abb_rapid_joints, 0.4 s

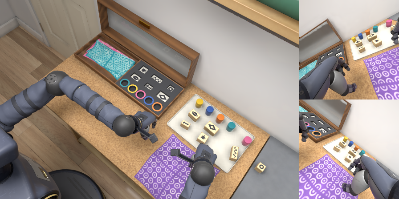R joints 99 71 -80 89 -84 72 -171, 567 -394 89, -5 13 -99, 98 22 -2, 28, tips 15 17 124, 15 77 125, 7 44 74, -10 40 66, -22 39 59. L joints 109 -13 -89 72 72 -90 99, 526 -193 90, 1 -14 -99, -98 -21 2, 28, tips 15 -17 124, 15 -76 125, 7 -44 74, -10 -40 66, -21 -39 60. Torso joints 461. Base. Camera 203 -477 1081, 38 34 -86, 69 -72 2
T_ROB_R: MoveAbsJ [98.6,71.4,-79.7,89.3,-84.4,71.8,-171.4], vmax, fine, tool0;
T_ROB_R: g_MoveTo 27.9;
T_ROB_R: Set_thumb [14.8,17.3,124.2];
T_ROB_R: Set_index [15.3,76.6,125.0];
T_ROB_R: Set_middle [6.6,43.7,74.2];
T_ROB_R: Set_ring [-9.8,40.2,65.8];
T_ROB_R: Set_little [-21.5,39.2,59.4];
T_ROB_L: MoveAbsJ [108.7,-12.7,-89.2,71.6,71.7,-89.8,99.1], vmax, fine, tool0;
T_ROB_L: g_MoveTo 27.6;
T_ROB_L: Set_thumb [15.0,-17.3,124.4];
T_ROB_L: Set_index [14.9,-76.2,125.5];
T_ROB_L: Set_middle [6.6,-43.6,73.7];
T_ROB_L: Set_ring [-9.9,-40.4,65.7];
T_ROB_L: Set_little [-21.5,-39.1,59.8];
Set_torso [461.0];
Set_base [0.0,0.0,0.0];

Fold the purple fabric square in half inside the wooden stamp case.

T_ROB_R: MoveAbsJ [98.5,71.4,-79.7,89.5,-84.4,71.7,-171.3], vmax, fine, tool0;
T_ROB_R: g_MoveTo 27.7;
T_ROB_R: Set_thumb [14.9,17.2,124.2];
T_ROB_R: Set_index [15.4,76.7,125.0];
T_ROB_R: Set_middle [6.5,43.1,73.9];
T_ROB_R: Set_ring [-9.9,40.2,65.9];
T_ROB_R: Set_little [-21.3,39.3,59.5];
T_ROB_L: MoveAbsJ [108.7,-12.6,-89.2,71.7,71.7,-89.9,99.2], vmax, fine, tool0;
T_ROB_L: g_MoveTo 27.9;
T_ROB_L: Set_thumb [15.1,-17.0,124.4];
T_ROB_L: Set_index [14.9,-76.3,125.5];
T_ROB_L: Set_middle [6.6,-43.7,73.8];
T_ROB_L: Set_ring [-10.0,-40.5,65.8];
T_ROB_L: Set_little [-21.2,-39.1,59.8];
Set_base [0.1,0.0,-8.6];
